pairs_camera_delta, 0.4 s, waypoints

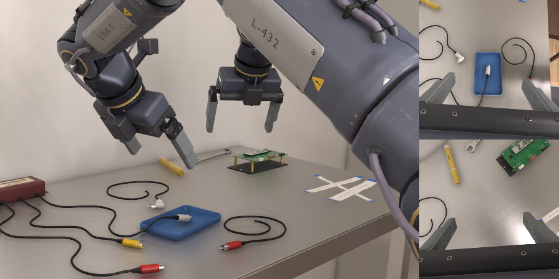R 59 -29 1209, -14 78 60, 97 0 23, 110. L -76 20 960, 36 66 66, 78 17 -60, 110. Camera 361, 4 -98 -21

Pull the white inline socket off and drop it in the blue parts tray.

done
